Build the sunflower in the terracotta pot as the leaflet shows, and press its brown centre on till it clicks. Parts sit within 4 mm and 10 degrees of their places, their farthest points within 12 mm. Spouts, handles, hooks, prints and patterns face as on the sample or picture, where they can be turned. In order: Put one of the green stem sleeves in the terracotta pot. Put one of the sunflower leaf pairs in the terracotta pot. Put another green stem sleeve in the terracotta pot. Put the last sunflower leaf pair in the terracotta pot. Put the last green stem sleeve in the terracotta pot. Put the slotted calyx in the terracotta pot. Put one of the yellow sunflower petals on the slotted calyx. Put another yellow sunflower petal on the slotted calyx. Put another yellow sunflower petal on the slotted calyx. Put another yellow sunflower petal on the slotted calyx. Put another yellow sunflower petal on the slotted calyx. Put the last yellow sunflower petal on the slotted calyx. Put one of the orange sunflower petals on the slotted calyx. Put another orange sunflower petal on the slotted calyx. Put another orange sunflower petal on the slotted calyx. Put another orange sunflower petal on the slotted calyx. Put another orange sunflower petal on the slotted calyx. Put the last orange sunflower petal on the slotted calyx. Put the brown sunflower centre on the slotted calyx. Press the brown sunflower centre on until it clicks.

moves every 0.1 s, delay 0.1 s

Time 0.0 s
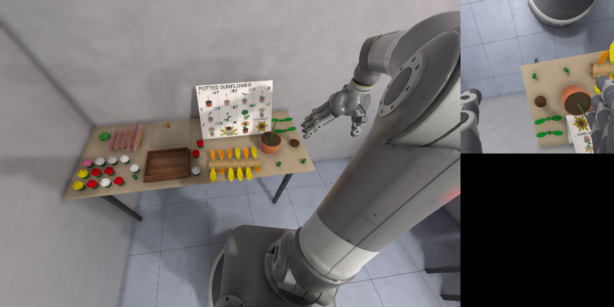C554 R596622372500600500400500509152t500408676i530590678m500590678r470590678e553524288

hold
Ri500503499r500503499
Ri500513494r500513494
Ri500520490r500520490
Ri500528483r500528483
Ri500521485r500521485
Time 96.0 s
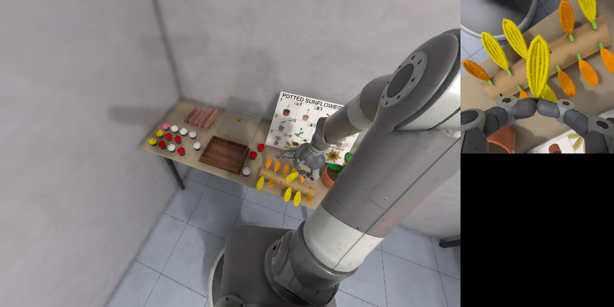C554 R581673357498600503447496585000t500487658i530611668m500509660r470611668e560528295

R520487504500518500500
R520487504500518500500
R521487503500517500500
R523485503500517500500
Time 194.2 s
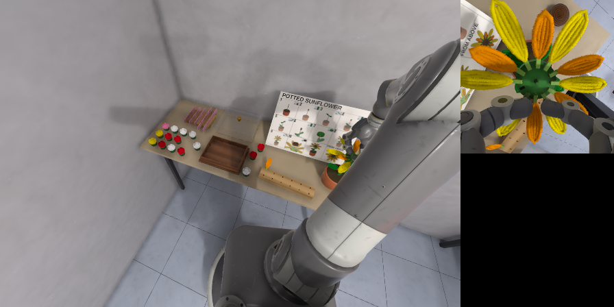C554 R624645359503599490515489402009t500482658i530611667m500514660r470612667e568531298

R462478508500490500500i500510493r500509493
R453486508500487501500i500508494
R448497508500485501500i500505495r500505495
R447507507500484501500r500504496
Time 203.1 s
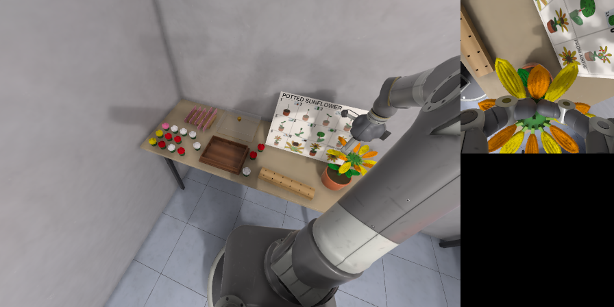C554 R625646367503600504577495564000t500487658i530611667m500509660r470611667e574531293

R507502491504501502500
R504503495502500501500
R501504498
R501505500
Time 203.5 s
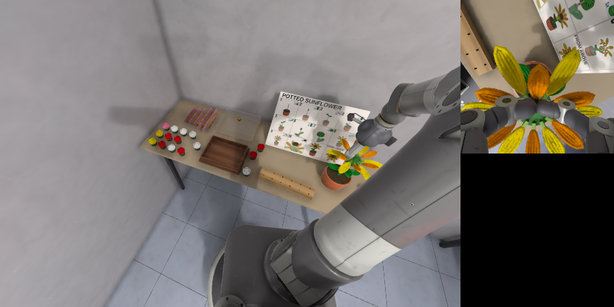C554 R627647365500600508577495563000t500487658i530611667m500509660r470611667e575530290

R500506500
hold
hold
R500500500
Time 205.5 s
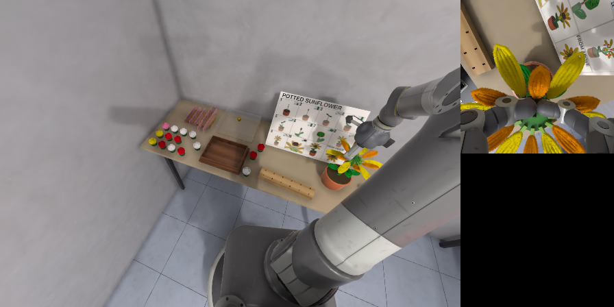C554 R627649365500600508576495564000t500487658i530611667m500509660r470611667e576531291

hold
hold
hold
hold
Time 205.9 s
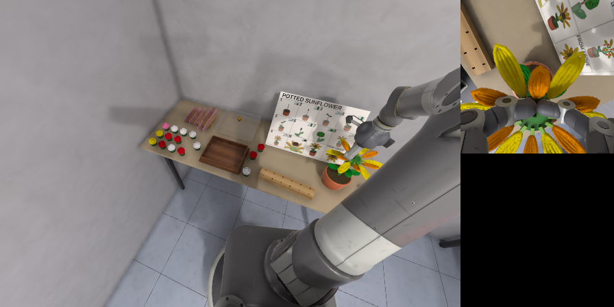C554 R627649365500600508576495564000t500487658i530611667m500509660r470611667e576531291

hold
hold
hold
hold
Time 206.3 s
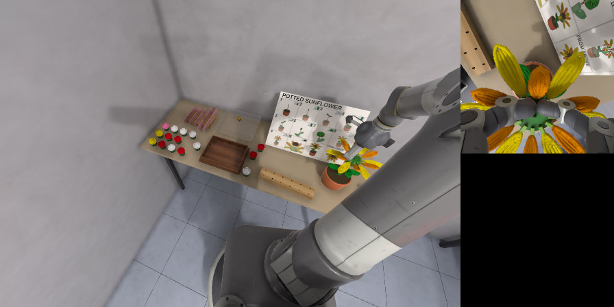C554 R627649365500600508576495564000t500487658i530611667m500509660r470611667e576531291

hold
hold
hold
hold
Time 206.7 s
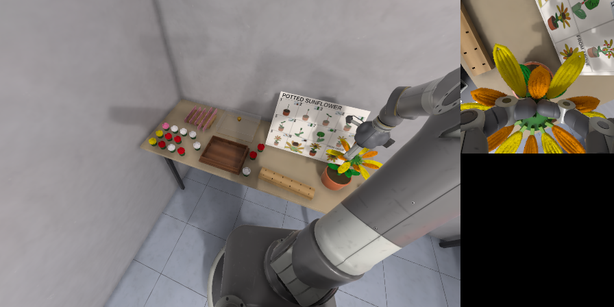C554 R627649365500600508576495564000t500487658i530611667m500509660r470611667e576531291

hold
hold
hold
hold
hold
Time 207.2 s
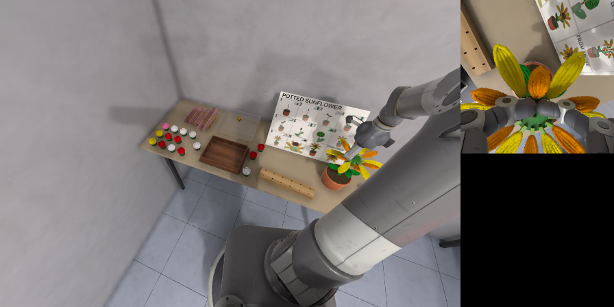C554 R627649365500600508576495564000t500487658i530611667m500509660r470611667e576531291

hold
hold
hold
hold
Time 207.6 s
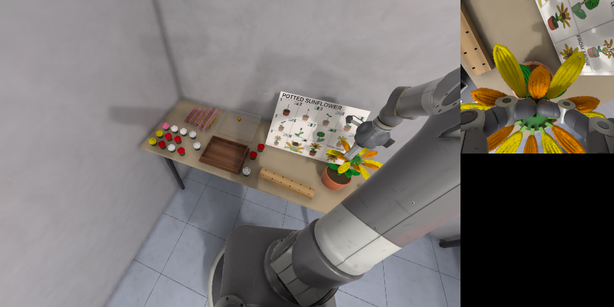C554 R627649365500600508576495564000t500487658i530611667m500509660r470611667e576531291

hold
hold
hold
hold
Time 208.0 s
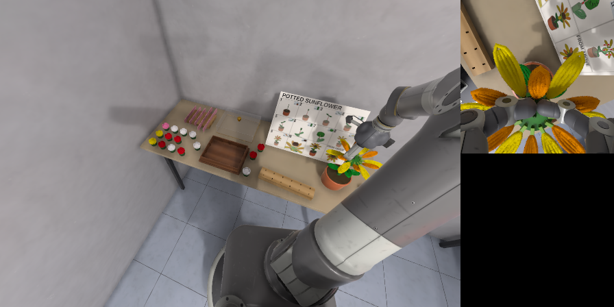C554 R627649365500600508576495564000t500487658i530611667m500509660r470611667e576531291

hold
hold
hold
hold
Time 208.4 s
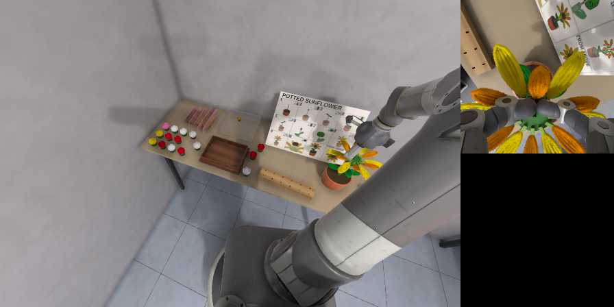C554 R627649365500600508576495564000t500487658i530611667m500509660r470611667e576531291

Rm500499500
Rt500501500
Rt500499500m500501500
Rt500497500m500502500
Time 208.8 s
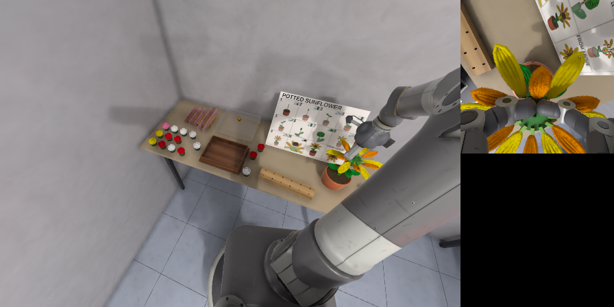C554 R627649365500600508576495564000t500487658i530611667m500510660r470611667e576531291

Rt500495500m500504500
Rt500496500
hold
hold
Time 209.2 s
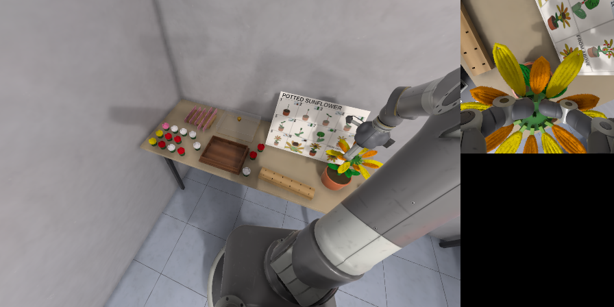C554 R627649365500600508576495564006t500484658i530611667m500512660r470611667e576531291

R500498500t500499500
R500492500
R500484500
R500477500t500501501i500505497m500501500r500505497
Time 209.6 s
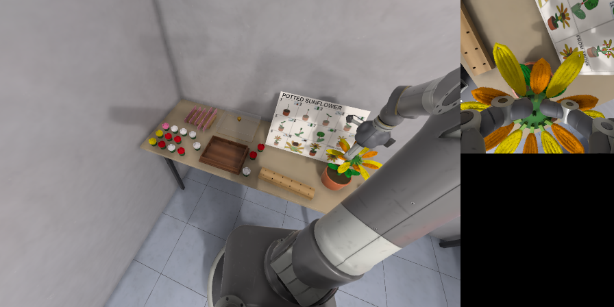C554 R627648365500600508576495564008t500482657i530611667m500513660r470611667e576530290

R500474500i500509493r500509494
R500477500i500510492m500501500r500510493
R500484500i500508493m500501500r500507494
R499492500r500504496
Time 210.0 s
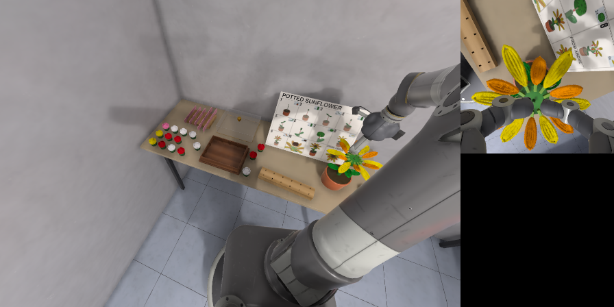C554 R627639365500600508576495564008t500483658i530617663m500514660r470618663e572528288

Ri500503497r500502498
R500500500t500499500r500505496
Rr500505496
Ri500501500r500504496
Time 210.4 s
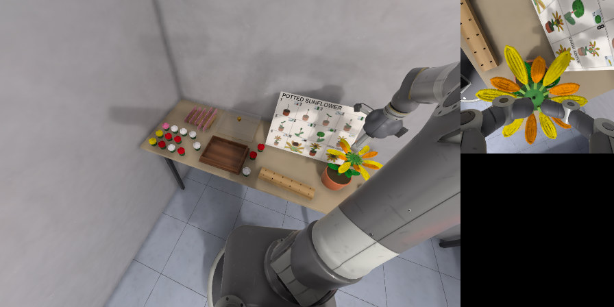C554 R627636365500600508576495564008t500483658i530624657m500515660r470621660e572528287

Ri500501500
Rt500496504m500504504r500502498
Rt500480516m500521515r500504496
Rt500454522m500549521
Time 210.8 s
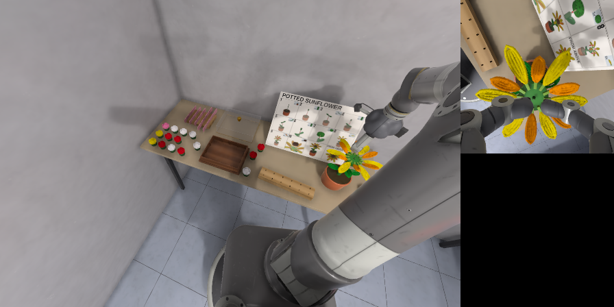C554 R627636365500600508576495564010t500482659i530625657m500516661r470622660e572528287

Rt500437514m500565513
Rt500446503m500548503
Rt500465496m500530496r500503497
Rt500482496
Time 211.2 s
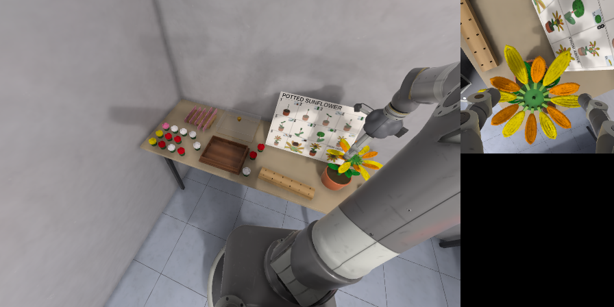C554 R627636365500600508576495564115t500433681i530625657m500572682r470622659e572528287

hold
Rt500498499m500501499r500503497
R505497500500502500500t500508500m500491500
R512492501499506500500t500511500m500488500
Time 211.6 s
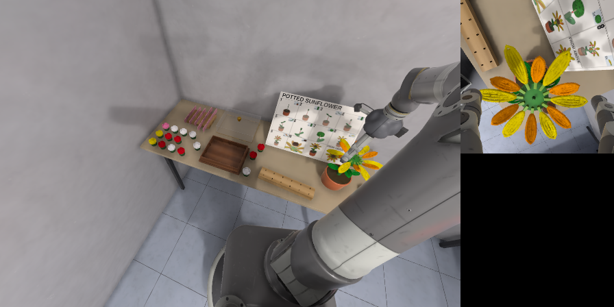C554 R627636365500600508576495564152t500408676i530625657m500590678r470621660e572528287

R520488502497511499500t500510499m500489500
R527486503497514498500t500508499m500490499
R531485503497516498500t500507499m500490499
R534486502496517499500t500507499m500489499
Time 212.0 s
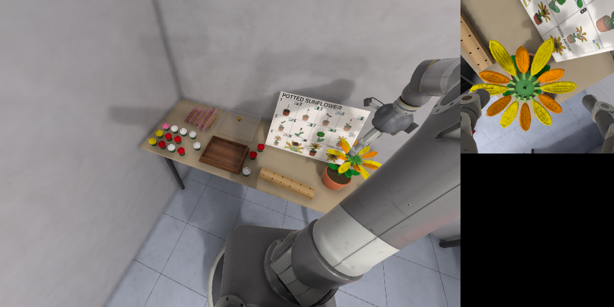C554 R636631365502600505585496552132t500420676i530625657m500575679r470621661e574530290

R535489503495517499500t500507500m500488500
R536492504496517499500t500507499m500487500
R537496503496517499500t500508500m500487501e524519518
R538501502496517499500t500508500m500488500e526523519
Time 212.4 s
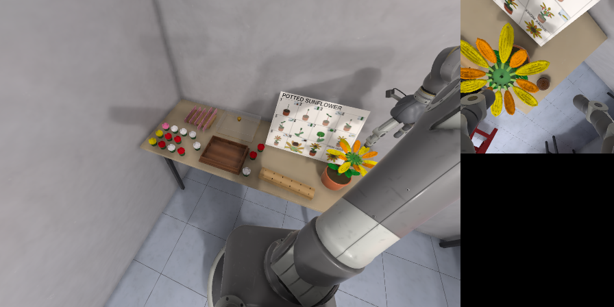C554 R651626367504600497596497528109t500428676i530625657m500561678r470621661e582536298

R538508502496517499500t500509500m500488500
R538513502496517499500t500509500m500495500
R536518500496517500500t500510500m500495500
R533523498496517500500t500510500
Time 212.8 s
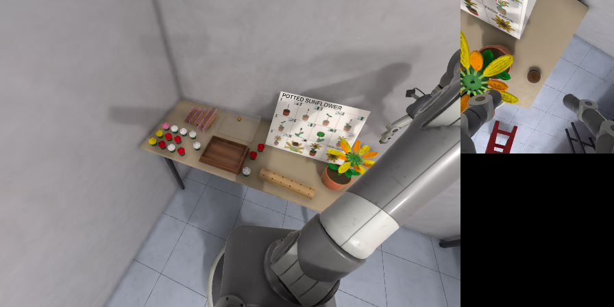C554 R668628367503599490600498502086t500438676i530625657m500547678r470621661e594548307

R528527497496517500500t500510500
R522530495496517501500t500509500
R516532493496517501500t500501500i500499501m500495500r500503497
R510533490496517501500t500501500i500496503m500494500r500500499
